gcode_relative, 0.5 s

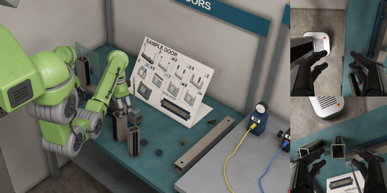R 516 -7 943, 0 0 -100, 32 95 0, 70, tips 18 -43 147, 18 43 146, -18 43 147, -18 -43 146. L 377 145 962, 0 0 -100, 100 0 0, 57, tips 18 37 146, 18 -37 146, -18 -37 146, -18 36 146. Base. Camera -391 -980 2121, 57 52 -64, 68 -74 1

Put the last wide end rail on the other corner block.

T1 G91 G1 X0.4 Y-0.8 Z-34.3 A0.0 B0.0 C0.0 S34.2
T1 M100 (thumb) 0.0 19.3 0.9
T1 M100 (index) 0.0 -19.4 0.1
T1 M100 (middle) 0.0 -18.7 0.6
T1 M100 (ring) 0.0 19.1 0.0
T2 G91 G1 X-0.4 Y0.5 Z0.4 A0.0 B0.0 C0.0 S57.5
